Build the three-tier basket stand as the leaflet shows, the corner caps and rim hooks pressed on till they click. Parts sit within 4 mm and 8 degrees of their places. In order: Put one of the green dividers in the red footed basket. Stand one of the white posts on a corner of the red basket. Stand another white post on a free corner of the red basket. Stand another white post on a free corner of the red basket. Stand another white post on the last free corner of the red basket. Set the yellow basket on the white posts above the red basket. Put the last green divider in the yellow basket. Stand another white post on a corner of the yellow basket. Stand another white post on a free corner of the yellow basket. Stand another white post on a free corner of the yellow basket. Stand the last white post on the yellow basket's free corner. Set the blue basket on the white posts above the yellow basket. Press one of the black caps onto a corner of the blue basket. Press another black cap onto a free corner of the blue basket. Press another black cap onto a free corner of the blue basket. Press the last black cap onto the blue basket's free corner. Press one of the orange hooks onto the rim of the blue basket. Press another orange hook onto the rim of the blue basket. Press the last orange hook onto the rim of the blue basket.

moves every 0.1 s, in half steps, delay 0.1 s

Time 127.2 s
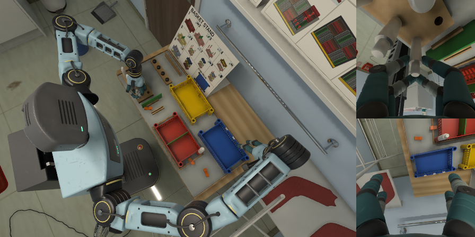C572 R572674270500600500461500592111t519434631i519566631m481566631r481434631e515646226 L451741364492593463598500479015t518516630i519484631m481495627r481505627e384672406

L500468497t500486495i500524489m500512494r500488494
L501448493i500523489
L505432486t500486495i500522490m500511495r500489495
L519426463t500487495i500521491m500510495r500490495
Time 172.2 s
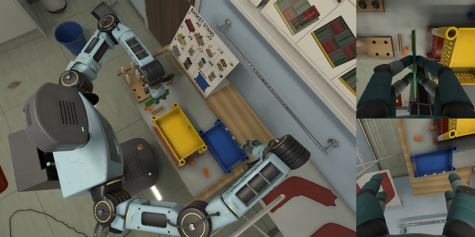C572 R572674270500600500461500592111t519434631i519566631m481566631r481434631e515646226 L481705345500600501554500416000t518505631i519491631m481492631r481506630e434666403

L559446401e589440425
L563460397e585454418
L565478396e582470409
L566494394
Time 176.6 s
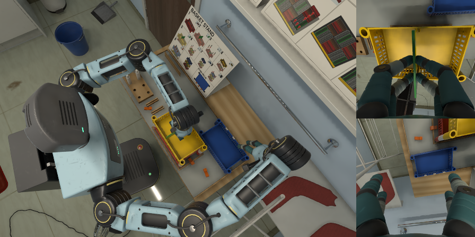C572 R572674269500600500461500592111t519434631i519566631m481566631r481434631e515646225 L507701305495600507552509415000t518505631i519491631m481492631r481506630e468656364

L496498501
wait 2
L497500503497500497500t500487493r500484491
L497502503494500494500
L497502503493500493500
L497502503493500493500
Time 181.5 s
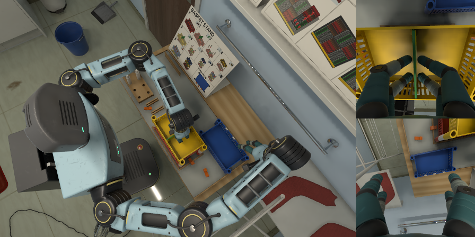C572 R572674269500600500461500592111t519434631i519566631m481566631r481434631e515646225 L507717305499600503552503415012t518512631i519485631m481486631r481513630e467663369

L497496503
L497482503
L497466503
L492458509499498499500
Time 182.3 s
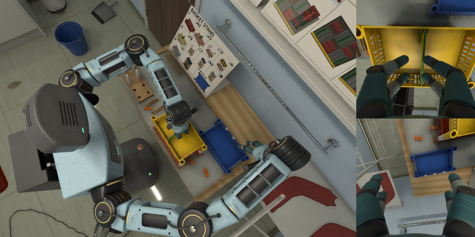C572 R573674269500600500461500592111t519434631i519566631m481566631r481434631e515646225 L503708310500600501557501418027t518522631i519479631m481479631r481521631e465660373

L430484604489464497500
L430492604489460500500
L431498600489458500500
L432504596487456502500
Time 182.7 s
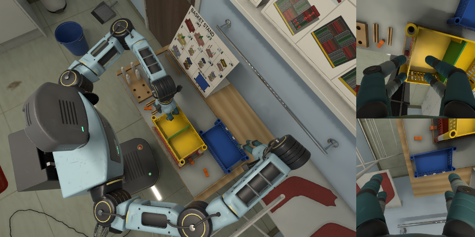C572 R572674270500600500461500592111t519434631i519566631m481566631r481434631e515646225 L491705328503600493574493433032t518524631i519476631m481476631r481524631e449661392

L435508593486456503500
L439512592487458504500
L441516590487458504500
L442520589486458506500
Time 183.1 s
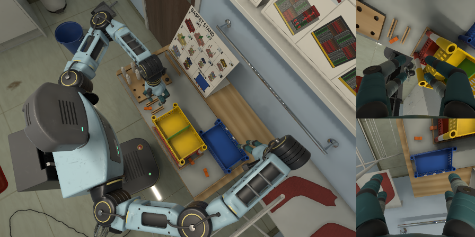C572 R572674270500600500461500592111t519434631i519566631m481566631r481434631e515646226 L480706345505599485589489456032t518524631i519476631m481476631r481524631e427665406

L442522589486458506500
L442526589486458506500
L444530590486458506500
L444534590485458507500
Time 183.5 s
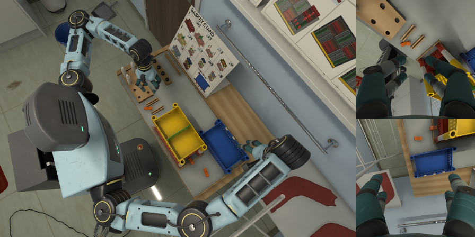C572 R572674270500600500461500592111t519434631i519566631m481566631r481434631e515646226 L471711361508597478598488482032t518524631i519476631m481476631r481524631e403669409

L442540592486458509500
L441546593486460509500
L439550594486462509500
L441554593486464509500e432502470
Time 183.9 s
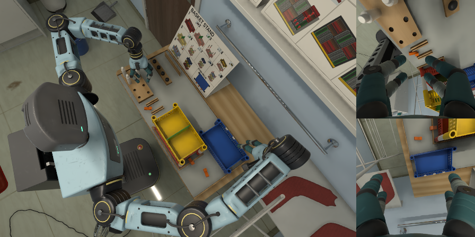C572 R572674270500600500461500592111t519434631i519566631m481566631r481434631e515646226 L461718378510595470599492509032t518524631i519476631m481476631r481524631e381670405

L444558587489468509500e450504477
L453556572492474509500
L466552553494482506500
L481556529
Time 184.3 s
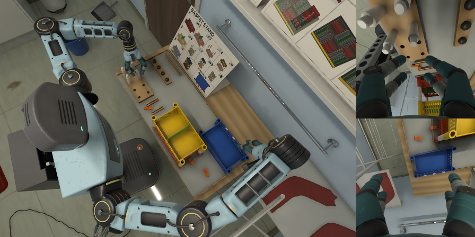C572 R572674270500600500461500592111t519434631i519566631m481566631r481434631e515646226 L451729393512593464596499528032t518524631i519476631m481476631r481524631e370670400

L492560511
L497554500
L499540499
L497522497
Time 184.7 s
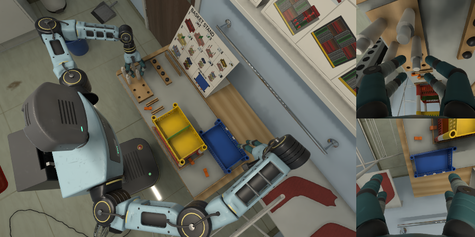C572 R572674270500600500461500592111t519434631i519566631m481566631r481434631e515646226 L450739396512592464595500530032t518524631i519476631m481476631r481524631e370670400

hold
hold
hold
L500498497
hold
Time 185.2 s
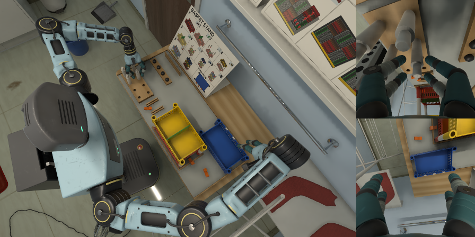C572 R572674270500600500461500592111t519434631i519566631m481566631r481434631e515646226 L450741396512593464595500531032t518524631i519476631m481476631r481524631e371670400

hold
L500498497
L501496496
hold
L501498496
hold
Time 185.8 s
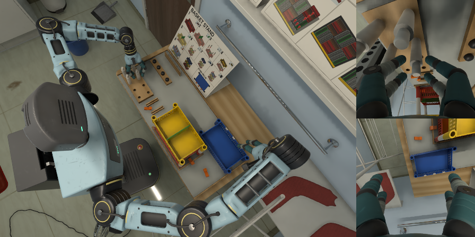C572 R572674270500600500461500592111t519434631i519566631m481566631r481434631e515646226 L450741396512593464595500531032t518524631i519476631m481476631r481524631e371670400

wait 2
L499498496
Lt500495500i500506500m500505500r500495500
L499498496t500490500i500510500r500490500
Lt500496500i500505500m500505500
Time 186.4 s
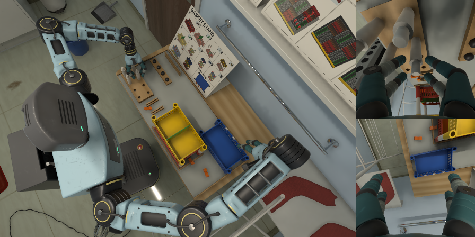C572 R572674270500600500461500592111t519434631i519566631m481566631r481434631e515646226 L450741395512593464595500531031t518523631i519476631m481476631r481524631e371670400

Lt500496500i500505500m500505500r500496500
Lt500501500i500500499m500505500r500497500
Lt500499500i500502500m500501500r500499500
Lt500491497i500515495m500513495r500486495
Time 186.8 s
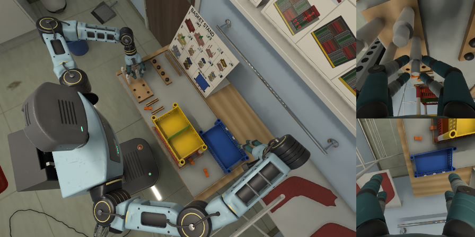C572 R572674270500600500461500592111t519434631i519566631m481566631r481434631e515646226 L450741395512593464595500531020t518518631i519482631m481482631r481516631e371670400

Lt500482492i500527487m500524487r500475487
L500496497t500479489i500531482m500529483r500471483
L500484497t500482492i500528485m500517490r500483490
L500464497i500527486m500515492r500485492
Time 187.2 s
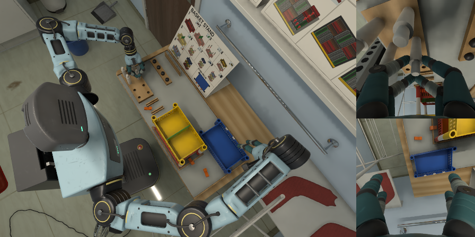C572 R572674270500600500461500592111t519434631i519566631m481566631r481434631e515646226 L450741395512593464595500531015t518516630i519485631m481493627r481504626e371670400

L501438496t500483494i500526487m500514493r500486493
L503416491t500484494
L514398477i500525488m500514493r500487493
L526388461t500485494i500523489m500512494r500488494
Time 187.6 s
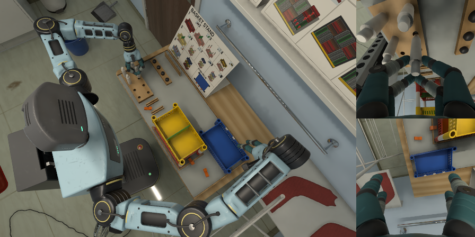C572 R572674270500600500461500592111t519434631i519566631m481566631r481434631e515646226 L451731395512593464595499531015t518516630i519485631m481493627r481504627e370669399

L543390444t500486495i500522490m500511495r500490495
L551396433499500501500t500487495i500521491m500510495r500491495
L559406421i500520492m500509496r500492496
L564414414t500488495i500519492m500508496
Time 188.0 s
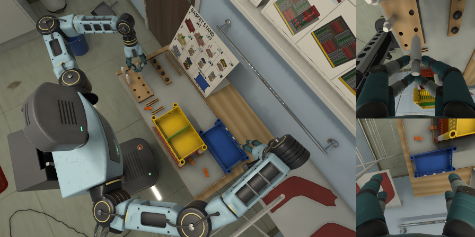C572 R572674270500600500461500592111t519434631i519566631m481566631r481434631e515646226 L457712386512593465595500531016t518516630i519484631m481493627r481504627e375669402

L569424408t500488496m500508497r500493497
L572432405t500489496i500518492m500507497e611486526
L573440401r500494497e619476518
L576446398i500518493
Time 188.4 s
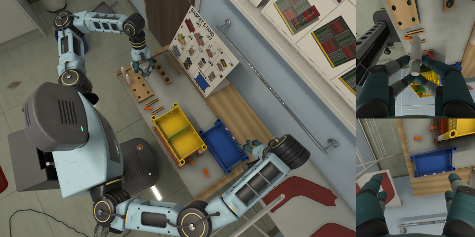C572 R572674270500600500461500592111t519434631i519566631m481566631r481434631e515646226 L469698371511593465595500531016t518516630i519484631m481493628r481504627e392668408

L576452395i500517493m500506497
L577456394t500490496r500495497
L577462394
L580468394
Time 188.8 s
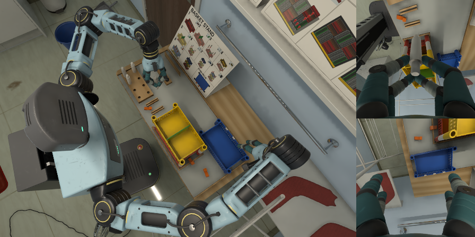C572 R572674270500600500461500592111t519434631i519566631m481566631r481434631e515646226 L483689353510593465595501530016t518516630i519484631m481492628r481505627e415663408

L582472392
L580478391
L580482391t500489496i500518492m500507497r500493497
L580488391499498496500
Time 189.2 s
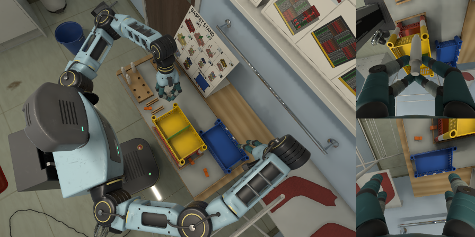C572 R572674270500600500461500592111t519434631i519566631m481566631r481434631e515646226 L498683334510593465595501530016t518516630i519484631m481493628r481505627e437657400

L582492390e592474416
L582496392
L582500392
L582506392
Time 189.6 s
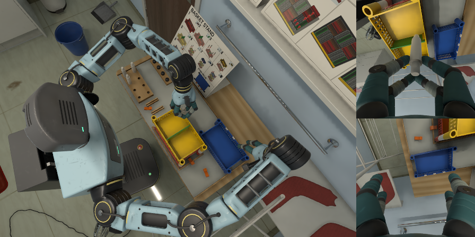C572 R572674269500600500461500592111t519434631i519566631m481566631r481434631e515646225 L513682315510593464595501531016t518516630i519484631m481493628r481505627e454653385

L582512392
L579516395
L570522404
L559526418
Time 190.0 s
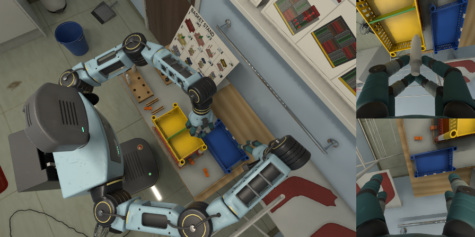C572 R572674269500600500461500592111t519434631i519566631m481566631r481434631e515646225 L528683296510593464595502530016t518516630i519484631m481493628r481505627e467651365

L540528444
L521528470
L507520490
hold
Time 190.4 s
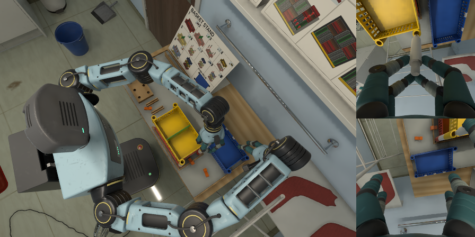C572 R573674269500600500461500592111t519434631i519566631m481566631r481434631e515646225 L537688284511593464595501531016t518516630i519484631m481493628r481505627e471653350

hold
L497500500
hold
hold
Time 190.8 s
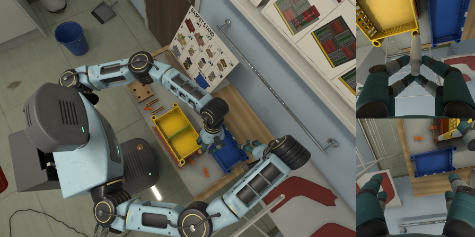C572 R572674269500600500461500592111t519434631i519566631m481566631r481434631e515646225 L537689284512593464595500531016t518516630i519484631m481493628r481505627e471654350

hold
L496498504
L492500506
hold
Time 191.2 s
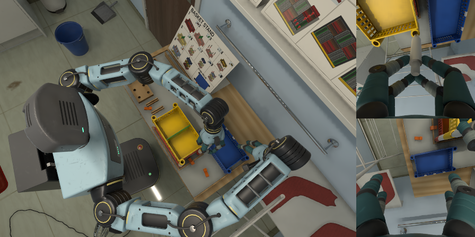C572 R572674269500600500461500592111t519434631i519566631m481566631r481434631e515646225 L537689284512593464595500531016t518516630i519484631m481493628r481505627e471654350

hold
hold
hold
L497500503500500503500
L497502503499502504500
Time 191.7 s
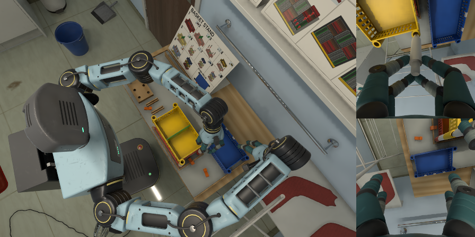C572 R572674269500600500461500592111t519434631i519566631m481566631r481434631e515646225 L537690284512593464595500531016t518516630i519484631m481493628r481505627e471654351

L497506503
L497510503
L496510501
L496510501
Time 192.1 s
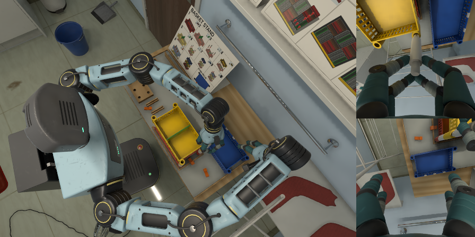C572 R572674269500600500461500592111t519434631i519566631m481566631r481434631e515646225 L537691284509593463595502530016t518516630i519484631m481493628r481505627e472655350

L496510501
L496510501
L496510501
L497510503
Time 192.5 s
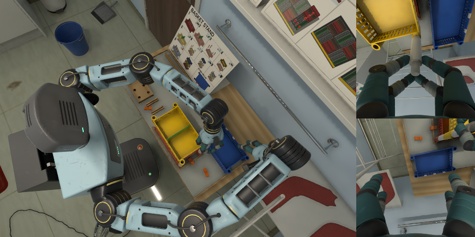C572 R572674269500600500461500592111t519434631i519566631m481566631r481434631e515646225 L537693284509593463595502530016t518516630i519484631m481493628r481505627e472656351

L497510503
L496510501
L496510501
L496512501
